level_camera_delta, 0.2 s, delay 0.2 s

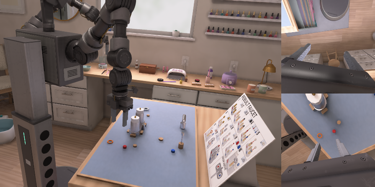R -67 481 877, 0 100 0, 83 0 -56, 51. L -276 319 1623, 0 100 0, -85 0 53, 110. Base. Camera 619, 2 36 93, 100 -6 0

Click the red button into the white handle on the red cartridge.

R500499502500500500500 L499500503500500500500 B469501475
